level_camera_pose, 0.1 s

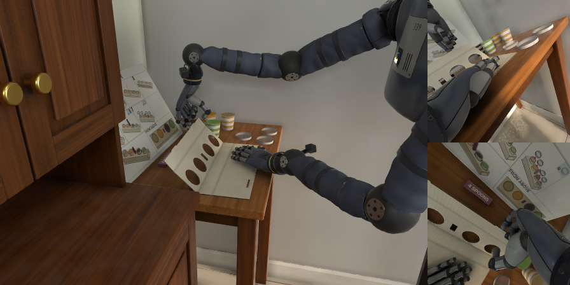R -55 402 1078, 51 85 -12, -83 52 19, 27, tips 16 16 107, 17 74 106, 6 44 74, -10 40 66, -21 39 60. L 143 549 1004, -11 88 46, 58 43 -69, 30, tips 55 -104 74, 27 -143 97, 4 -153 102, -18 -144 98, -40 -123 85. Base. Camera 1302, 0 40 92, 100 1 0
R486601519551585488417552519027t500500500i500500500m500500500r500500500l500500500 L536637501489588546558543431030t500500500i500500500m500500500r500500500l500500500 B500500500

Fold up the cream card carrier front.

R488604519553584488418554518031i497507507m500500499r500500499l500500499 L536642500498590543562535429029m500501500r499506506l495516513
